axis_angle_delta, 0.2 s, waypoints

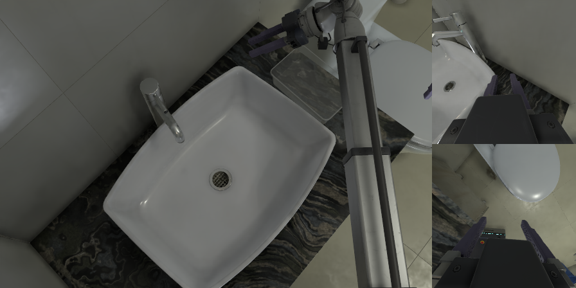R 793 -170 844, 0 0 -100, 0 -100 0, 80. L 902 339 956, -3 85 -53, 100 -2 -9, 28. Camera 310 420 1862, 35 3 -94, -4 -100 -4

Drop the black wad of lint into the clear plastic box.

right position: 0.0 0.0 -1.5; rotation: 0.02 -1.00 0.02 0.1
left position: 0.0 0.0 -1.5; rotation: 0.30 -0.35 -0.89 0.2
